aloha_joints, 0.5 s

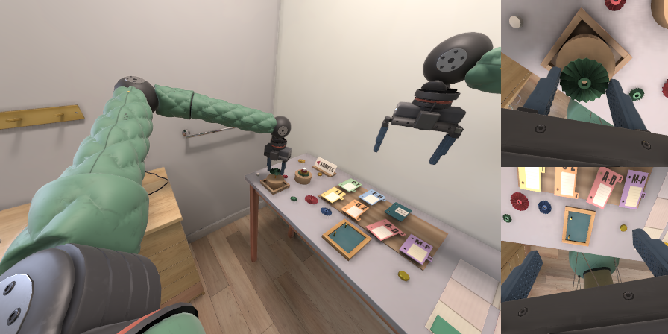R joints 111 35 -90 107 -70 96 -107, 696 -57 313, 0 0 -100, 0 -100 0, 110. L joints 117 54 -124 109 101 -74 53, 741 330 86, 0 1 -100, 7 -100 -1, 56. Torso joints 568. Camera 136 53 523, 69 48 -54, 57 -82 0
[2.048, 0.946, -2.172, 1.901, 1.755, -1.294, 0.919, 0.51, 1.937, 0.608, -1.571, 1.861, -1.229, 1.681, -1.870, 1.00, 0.568]

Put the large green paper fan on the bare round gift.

[2.013, 0.951, -2.151, 1.901, 1.733, -1.292, 0.925, 0.49, 1.937, 0.608, -1.572, 1.860, -1.230, 1.681, -1.870, 1.00, 0.569]
